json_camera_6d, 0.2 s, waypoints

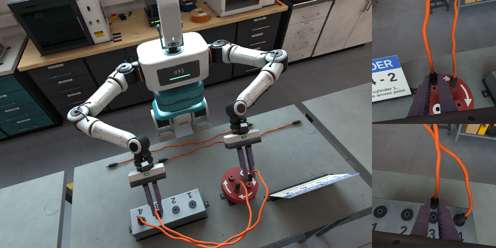R -106 323 790, 24 97 9, -96 25 -10, 16. L 243 196 816, 21 98 5, -97 21 -9, 16. Base. Camera 951, -9 -64 -76
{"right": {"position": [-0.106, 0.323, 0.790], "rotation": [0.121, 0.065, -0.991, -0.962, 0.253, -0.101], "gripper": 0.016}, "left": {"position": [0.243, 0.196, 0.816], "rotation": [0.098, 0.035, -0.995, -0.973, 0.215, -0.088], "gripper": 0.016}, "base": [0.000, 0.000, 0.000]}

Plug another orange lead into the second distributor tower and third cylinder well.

{"right": {"position": [-0.106, 0.322, 0.789], "rotation": [0.121, 0.064, -0.991, -0.962, 0.253, -0.101], "gripper": 0.000}, "left": {"position": [0.243, 0.195, 0.816], "rotation": [0.097, 0.034, -0.995, -0.973, 0.215, -0.088], "gripper": 0.000}, "base": [0.000, 0.000, 0.000]}
